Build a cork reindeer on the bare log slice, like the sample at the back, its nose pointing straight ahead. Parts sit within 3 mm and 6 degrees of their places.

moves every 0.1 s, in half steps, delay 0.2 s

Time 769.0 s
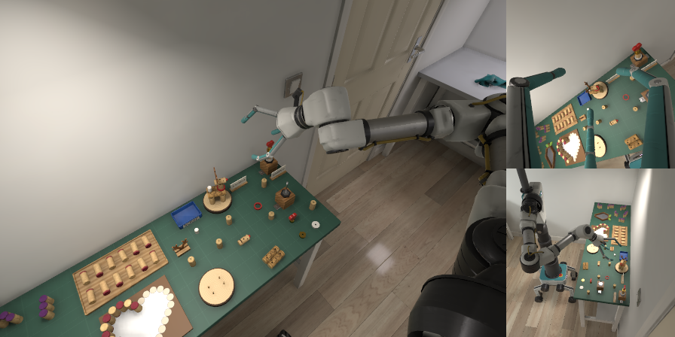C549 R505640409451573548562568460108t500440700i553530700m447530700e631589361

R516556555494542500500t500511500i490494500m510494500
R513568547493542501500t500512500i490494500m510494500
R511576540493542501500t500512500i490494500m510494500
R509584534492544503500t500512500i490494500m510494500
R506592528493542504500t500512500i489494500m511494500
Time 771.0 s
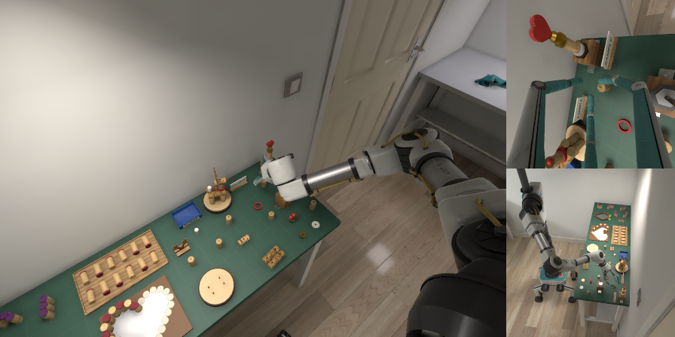C549 R512712428486579560518562423037t500475700i522512700m478512700e604618366

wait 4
R501496499
hold
hold
hold
R501516499501502499500
R501534499
R500548497
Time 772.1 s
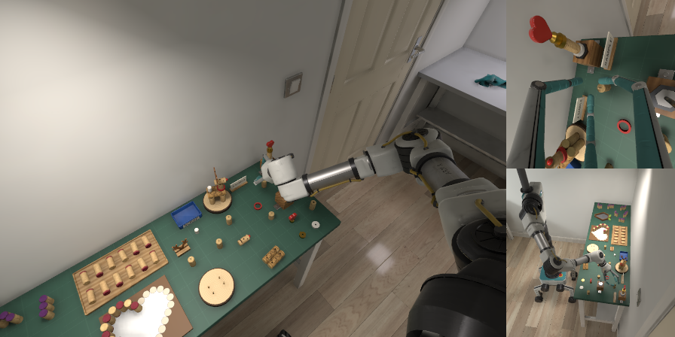C549 R512713428486579560518562423037t500475700i522512700m478512700e604618366

R499546499500502500500
R500530497
R500514497
hold
hold
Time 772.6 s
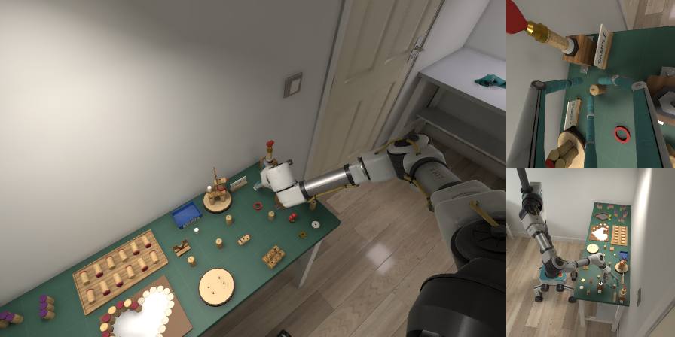C549 R512721428487579560517562423037t500475700i522512700m478512700e601623365

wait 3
Ri496498500m504498500
hold
hold
Ri496498500m504498500
Ri496498500m504498500
Ri496498500m504498500
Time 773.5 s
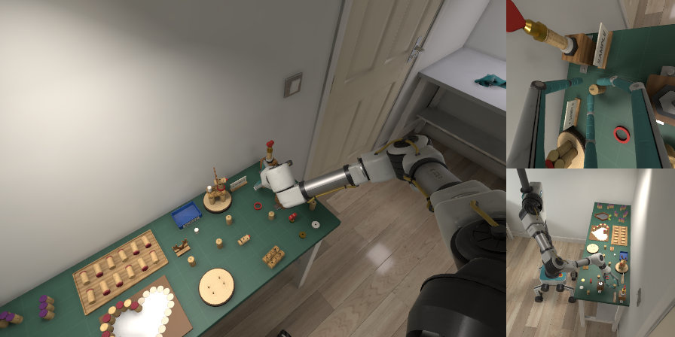C549 R512721428487579560517562423030t500475700i517510700m483510700e601623365

Ri495497500m505497500
Ri495497499m505497499
Ri493497498m507497498
Ri493499498m507499498
Rm508501498
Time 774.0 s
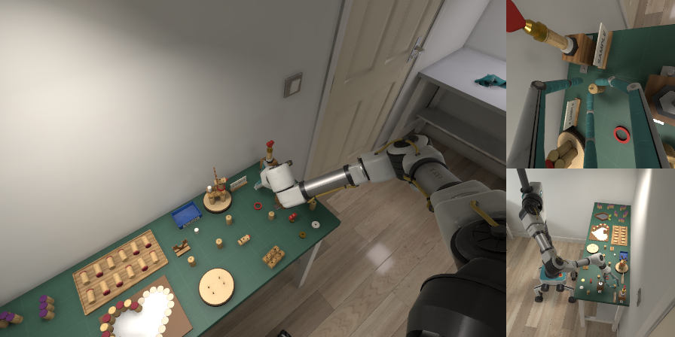C549 R512721428487579560517562423026t500475700i516507700m484507700e601623365

Ri492501498
hold
hold
R500474497e507480507
R500450497e513470510
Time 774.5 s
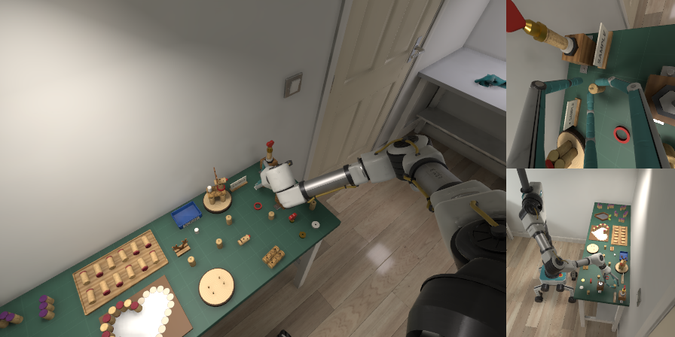C549 R512721428487579560517562423027t500475700i515509700m485508700e601623365

R500418497
R499402490
R489408466500496500500
R476430434500490500500
R463460401500486500500
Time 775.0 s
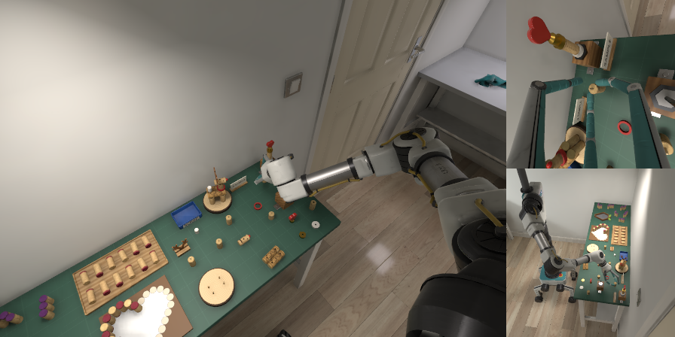C549 R512708428487579560517562423027t500475700i515509700m485508700e605615367

R457480387500482500500
R455494378499480499500
R455496376500478500500
R453498374500476500500
R455498376500474500500e482516499
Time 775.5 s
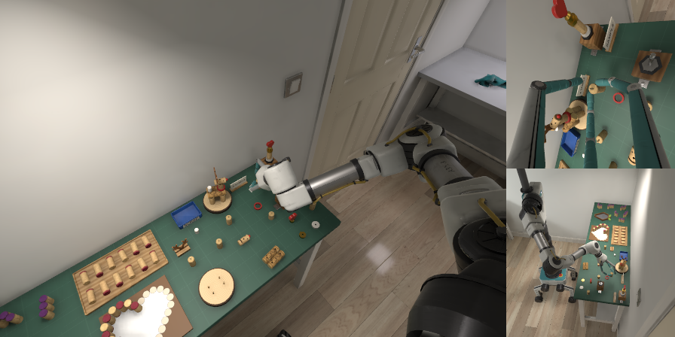C549 R503701407480579558526562426027t500475700i515509700m485508700e604617367

R455498378500474500500
R456498377500472500500
R456498377500472500500
R455496376500472500500
R453498377500472500500
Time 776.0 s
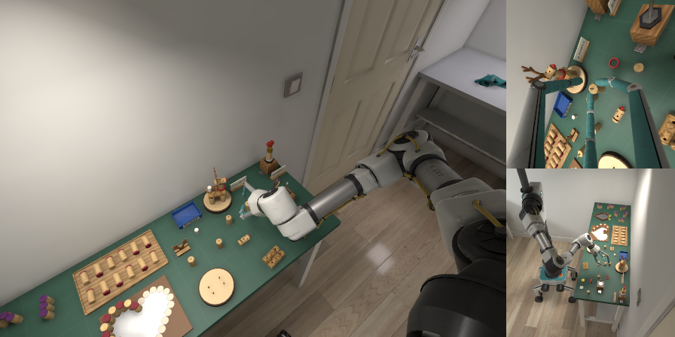C549 R493701380469579553540562432027t500475700i515509700m485508700e598622366

R455498378500472500500
R455498378500472500500
R456498377500472500500
R453498377500474500500e443530489
R453498377500474500500
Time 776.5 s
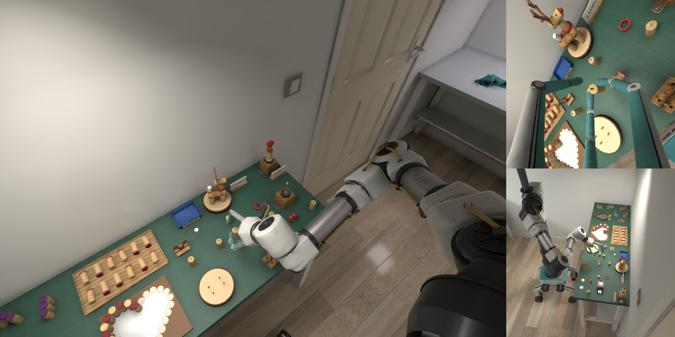C549 R482701354459579546553562442027t500475700i515509700m485508700e588630364

R453498377499476501500
R456500380500478500500
R460510393500482500500
R466522410500486500500
R476534436500490500500
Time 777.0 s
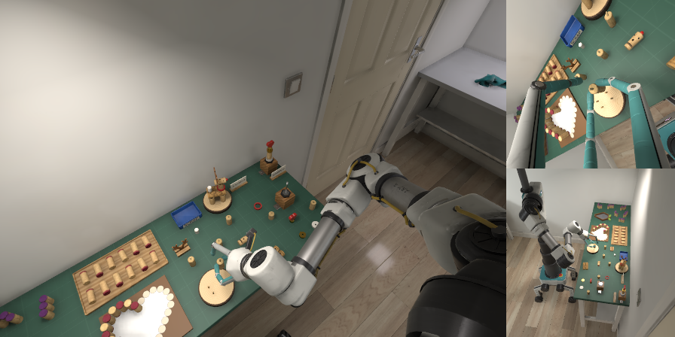C549 R471702325451579537563562453027t500475700i515509700m485508700e572638359

R486540460
R494536480500496500500
R499528490
hold
hold
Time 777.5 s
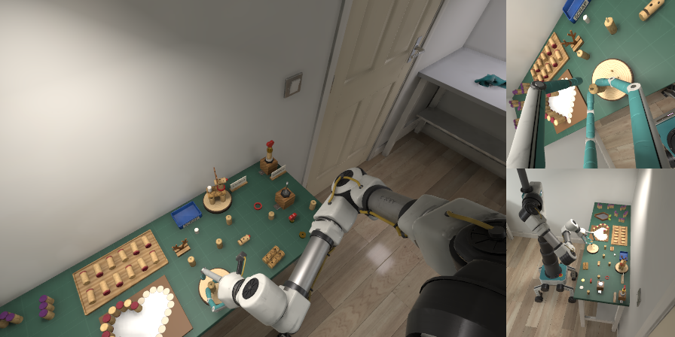C549 R467709317449579535566562457027t500475700i515509700m485508700e568643354

hold
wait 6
R500500497
hold
hold
hold
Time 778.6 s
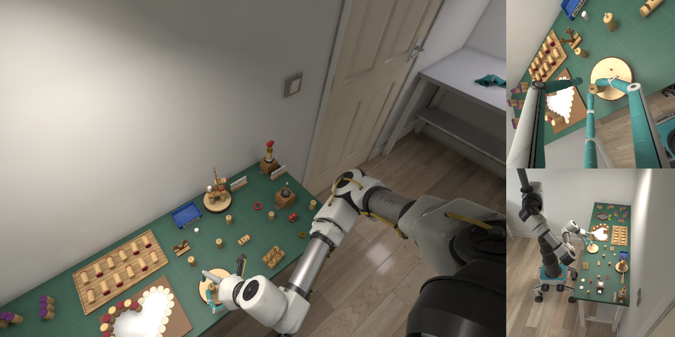C549 R467710317449579535566562457027t500475700i515509700m485508700e568643354

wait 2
R499500499
R497506497
R496510496
R497512494
R499512496
R500512497
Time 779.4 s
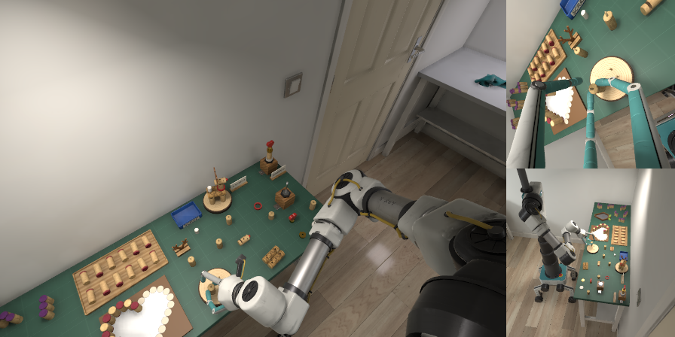C549 R466712317449579535566562457027t500475700i515509700m485508700e568644354

hold
hold
hold
hold
hold
hold
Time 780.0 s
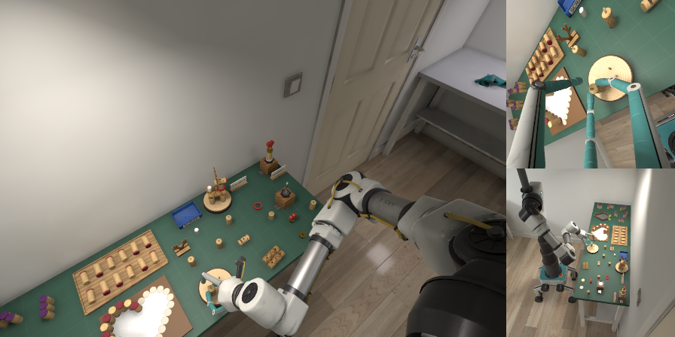C549 R467714316449579535566562457027t500475700i515509700m485509700e568644353

hold
R500500497
R500506497
R500510497
R500512497499500501500
R500510497
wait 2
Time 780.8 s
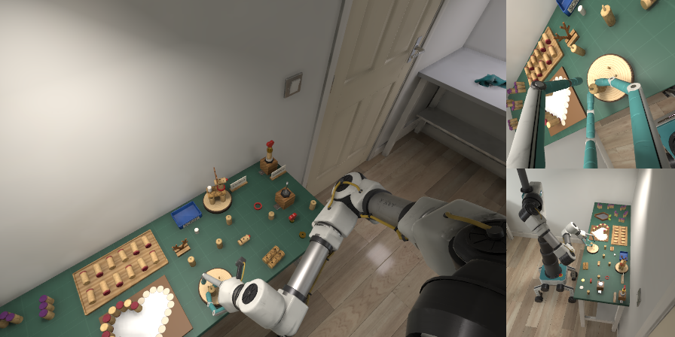C549 R466716316448579534565562456027t500475700i515509700m485509700e568645353

hold
Ri494499499m506499499
Ri498500500m502500500
Ri501500500m499500500
Rt500498500i501501500m499501500
Rt500497500i501501500m498501500
Rt500496500i502502500m498502500
Rt500497500i503502500m497502500
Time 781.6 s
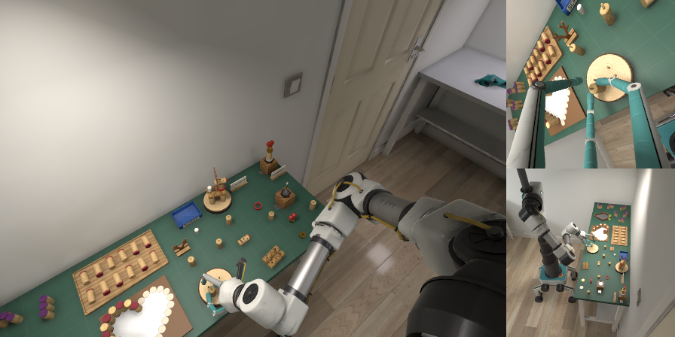C549 R467716316448579534565562456031t500473700i517509701m483510701e568645353

R500496497t500499500i504502499m497502499
R500478497t500502500i504503499m496502499
R499458499t500504500i503502499
R492442508i501501500
R480440523503500503500
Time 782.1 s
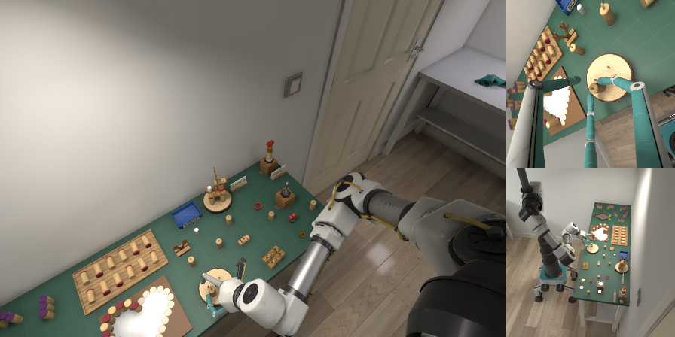C549 R467714316448579534565562456038t500472700i521512700m479512700e568644353

R462458547506500506500
R446478568509500511500
R435494582511500514500e500474520
R432500585511500517500
R438508579510498516500
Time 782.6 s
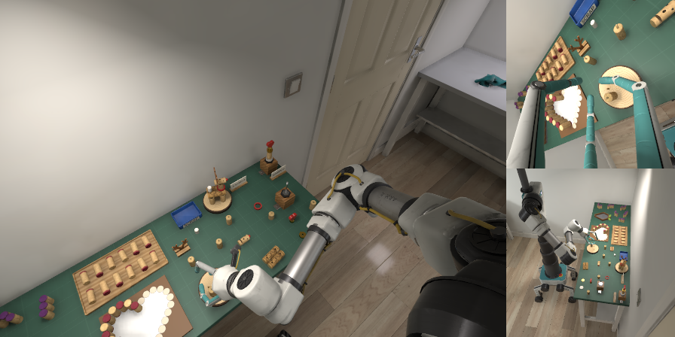C549 R458706327444574537562567459038t500475700i522513700m478513700e567639357

R448520567510498513500
R463532548507498510500
R476538530506500508500
R487528513
R496514501
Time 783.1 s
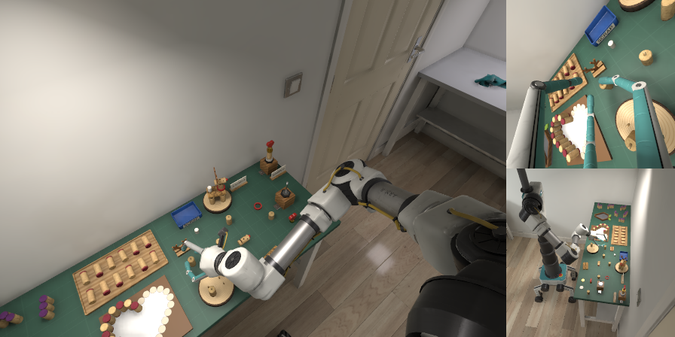C549 R448709341438567541556574463038t500475700i522513700m478513700e566639357

hold
hold
hold
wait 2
R499518499
R499536499
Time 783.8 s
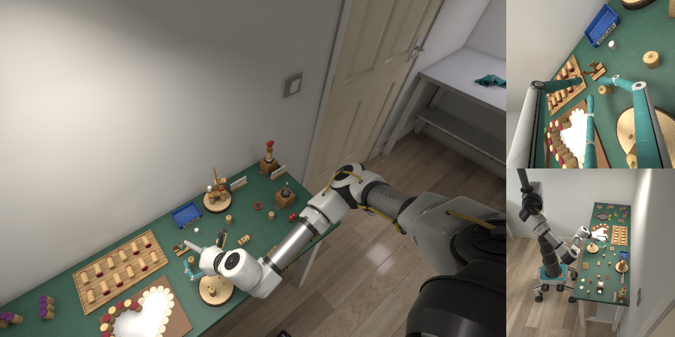C549 R447712342437566542555575464038t500475700i522513700m478513700e566640357

R499550499500498500500
R500546497
R500532497
hold
hold
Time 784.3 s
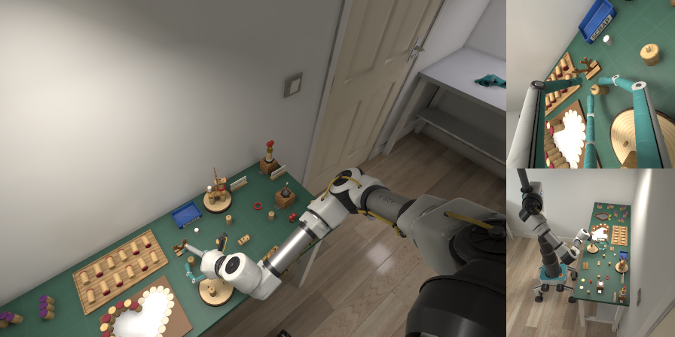C549 R446721343437566541555575464038t500475700i522513700m478513700e566643354

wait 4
Ri496498500m504498500
hold
Ri496498500
Ri496497500m504498500
Ri496497500m504498500
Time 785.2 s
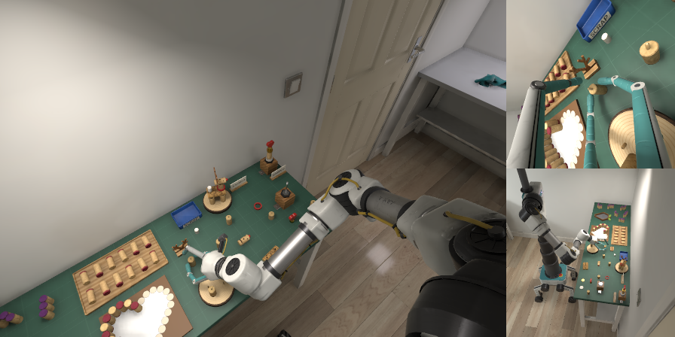C549 R446721343437566541555575464033t500475700i519511700m481511700e566643354

Ri496497500m504498500
Ri496498500m505497500
Ri494498499m505497499
Ri493498498m506497498
Ri493500498m507498498
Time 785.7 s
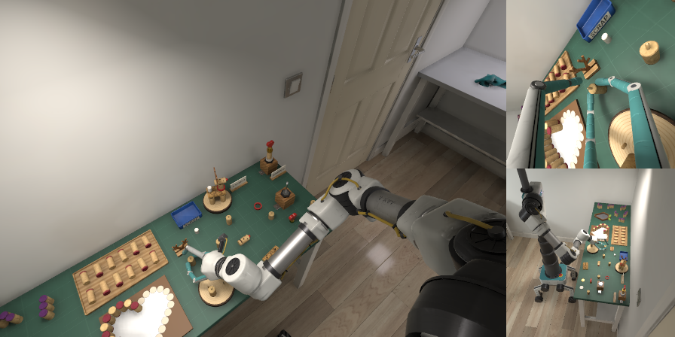C549 R446721343437566541555575464028t500475700i516508701m484508701e566643354

Ri492501498m508500498
Rm509501498
hold
hold
R501478496500502500500
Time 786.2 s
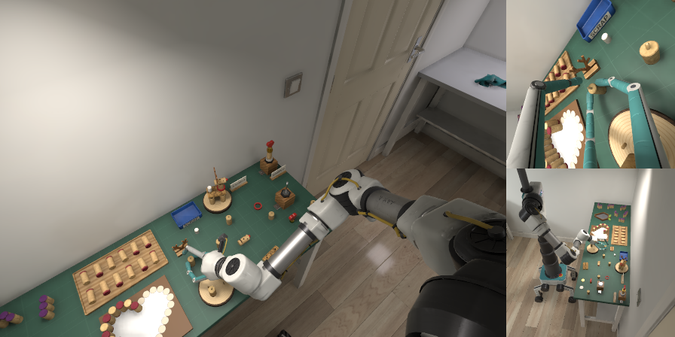C549 R446721343437566541555575464027t500475700i515509700m485508700e566643354

R503458492500504500500
R513436479500510500500
R524426462500516500500
R541428439501522499500e490510490
R552438422501526499500e484524476
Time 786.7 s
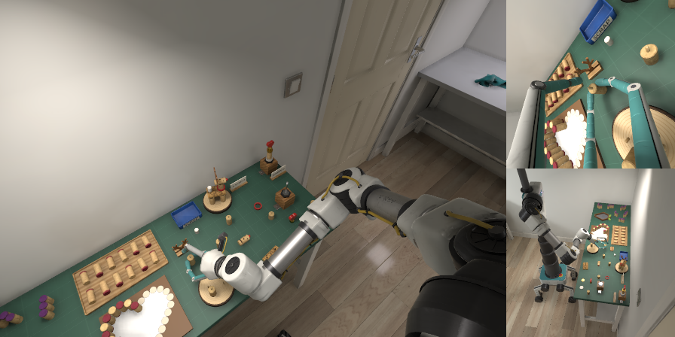C549 R448714341438566543554575462027t500475700i515509700m485509700e566642355

R558458414501526499500e483538463
R558480416501524501500e486546455
R547506431501518501500
R534526449500514500500
R518532470
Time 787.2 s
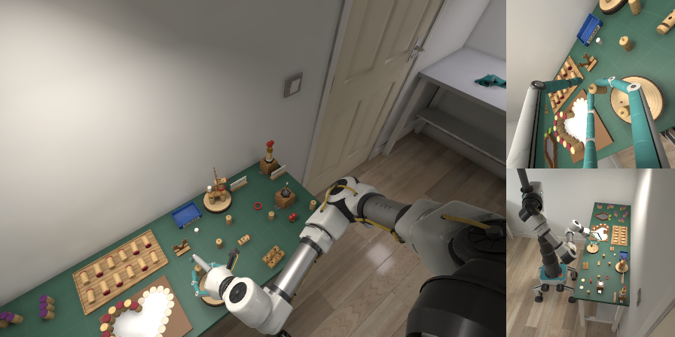C549 R459704326446566553547575454027t500475700i515509700m485509700e563650347

R508530486
R503518494
hold
hold
hold
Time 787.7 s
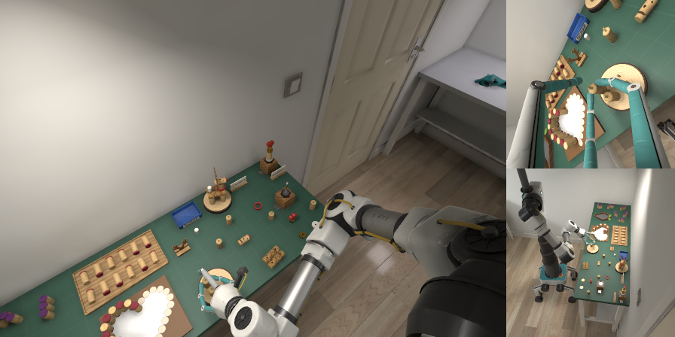C549 R463710321449566555544575451027t500475700i515509700m485509700e563653344

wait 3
R501502499
R503506497503500500500
R503510497
R503512497
R501512499
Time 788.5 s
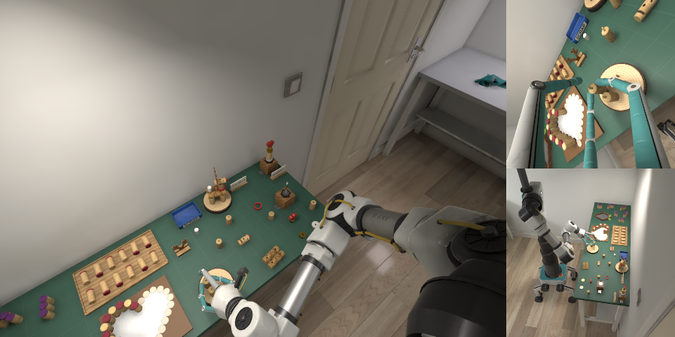C549 R463711321449565556544576452027t500475700i515509700m485509700e563654343

R500512497
hold
hold
R500500497
hold
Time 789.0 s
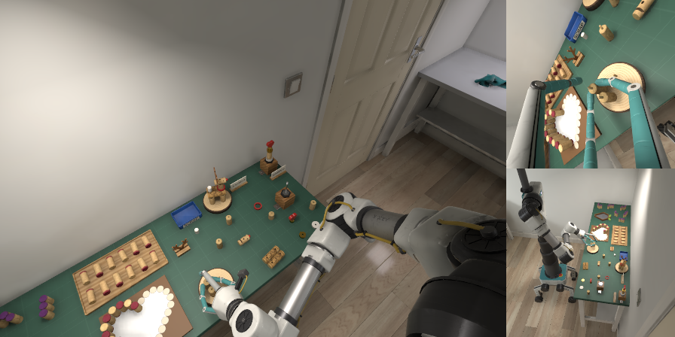C549 R463714321449565556544576452027t500475700i515509700m485509700e563654343

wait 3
R500500497
R500504497
R500510497499500499500
R501512496
R500510497
hold
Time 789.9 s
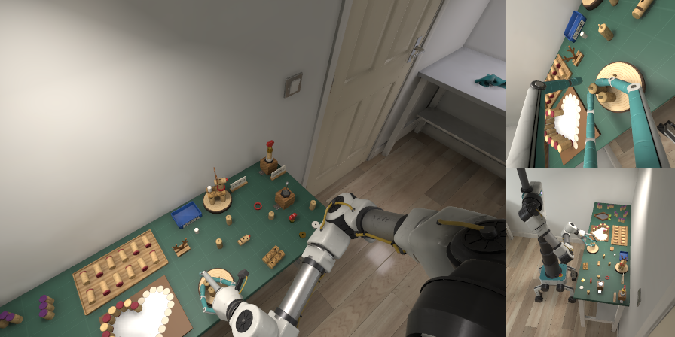C549 R463715321449566556545575452027t500475700i515509700m485509700e563654343

R500500497
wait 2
Ri494500499m506500499
Ri498500500m502500500
Rt500499500i501500500m499500500
Rt500498500i501501500m499501500
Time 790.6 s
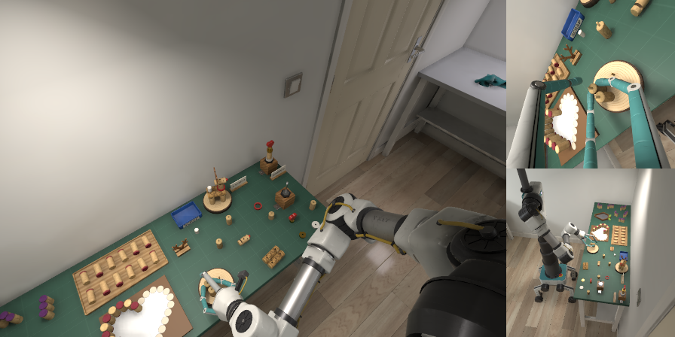C549 R463716321449566556545575452028t500475700i516509701m485509700e563655342

Rt500497500i502501500m498501500
Rt500497500i502502500m498502500
Ri503502500m498502500
R500494497t500501500i505503499m495503499
R500478497t500503500i504502499m496502499
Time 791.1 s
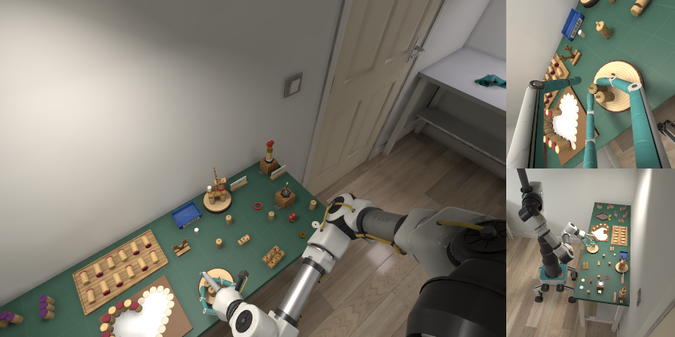C549 R463716321449566556545575452035t500471700i519511701m482511701e563655342

R500454497t500504500
R500428497
R501414504
R506432540500496500500i499499500
R513462578500492500500
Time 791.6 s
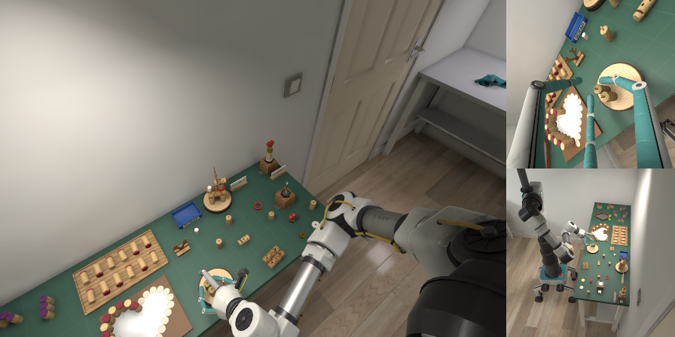C549 R463706321449566555545575452038t500475700i523513700m478513700e563653344

R519488606500486500500e579430576
R520496616500484500500
R519502617500482500500
R519508612497480500500
R517520599500482500500
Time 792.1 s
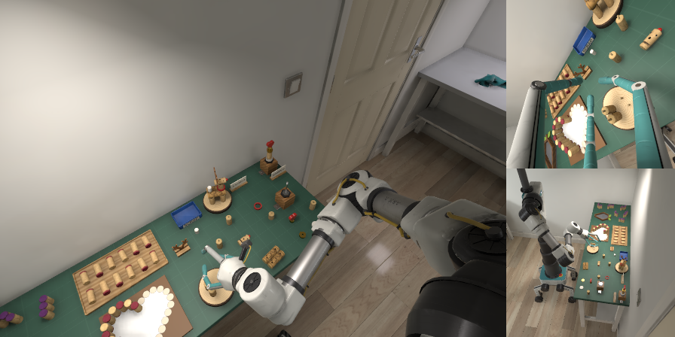C549 R466702342445566550549575456037t500475700i522512700m478513700e577639358

R514534582500486500500
R509546554500490500500
R506546531500492500500
R503534511
hold
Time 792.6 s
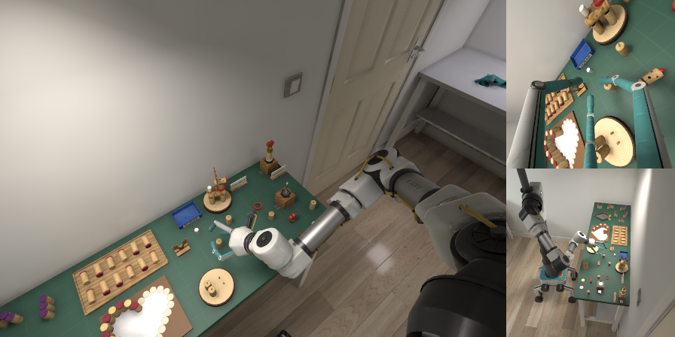C549 R469710358440567544554574460037t500475700i521512700m478513700e589632362

hold
hold
hold
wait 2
R499516499
R499536499
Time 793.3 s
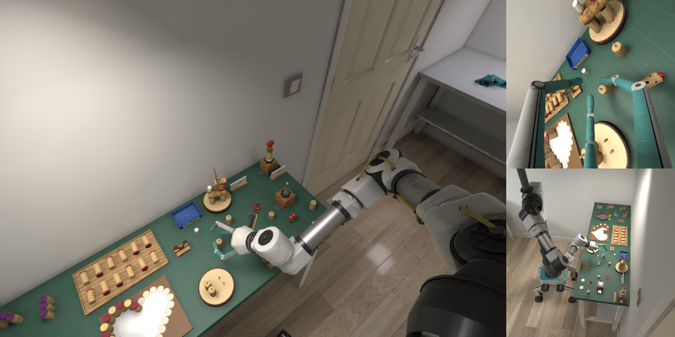C549 R469712358439567543554575461037t500475700i522512700m478513700e589632362

R499548499499498499500
R499546499
R500530497
R500514497500500500500
R500502497
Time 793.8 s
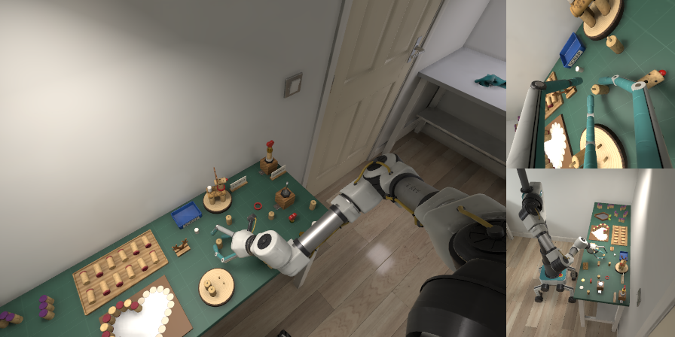C549 R469721359440567543555574461037t500475700i522512700m478513700e588636360

hold
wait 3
Ri496498500m504498500
hold
Ri496498500
Ri496498500m504498500
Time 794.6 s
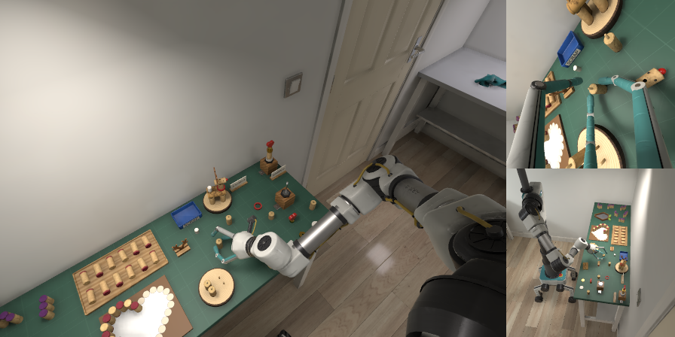C549 R469721359440567543555574461033t500475700i519511700m480511700e588636360

Ri496497500m504498500
Rm504498500
Ri496498499m504498500
Ri493498499m505498500
Ri492498498m506498499
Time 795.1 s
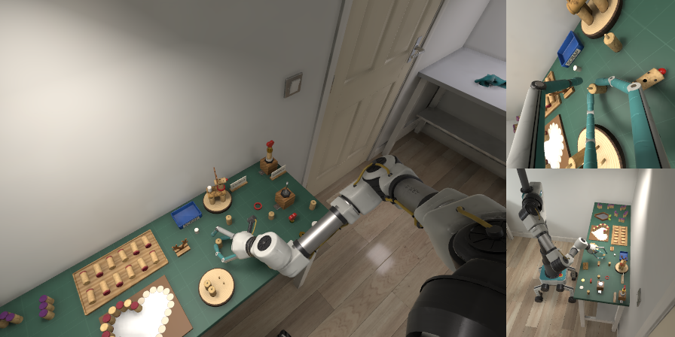C549 R469721359439567543555574461028t500475700i516508700m483509700e588636360

Ri492499498m507497498
Ri493501498m508498498
Rm508499498
hold
hold
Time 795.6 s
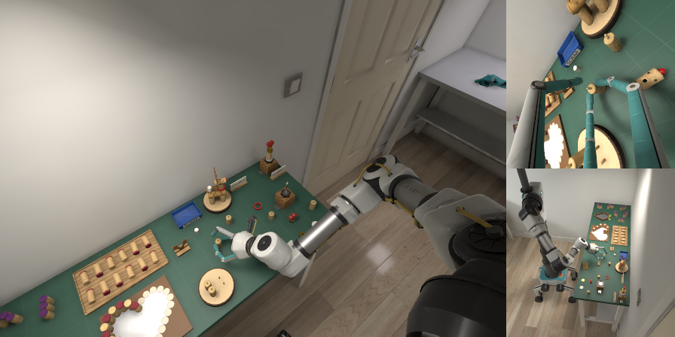C549 R469721359440567543555574461027t500475700i514508700m483508701e588636360

R499478496500498500500
R501456490500494500500
R503430475500484500500e523458523
R507420453500476500500e528450525
R510426425500466500500e530454521
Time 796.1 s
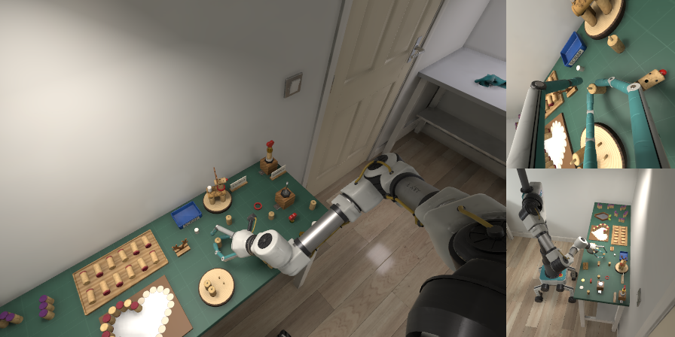C549 R469715357438567540556574463027t500475700i515509700m484508701e590633362

R511440404500460500500e528464514
R510462391500460500500e521480507
R511482393501462501500e513492501
R508508409500470500500e506506497
R506526432500478500500
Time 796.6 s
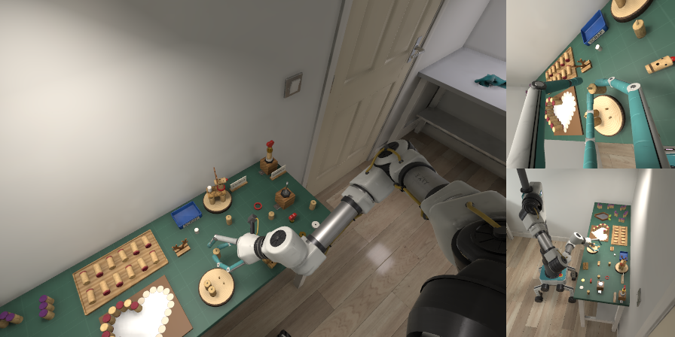C549 R470704335429567521564574481027t500475700i515509700m484508701e594627365

R503532460
R501530479500494500500
R501520493
R500508497500498500500
hold
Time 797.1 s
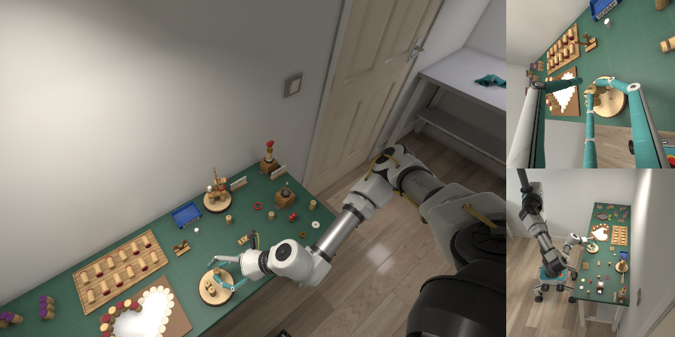C549 R471710328428567516566574486027t500475700i515509700m484508701e593630363

hold
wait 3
R501500499
R501506499
R501510499
R501512499
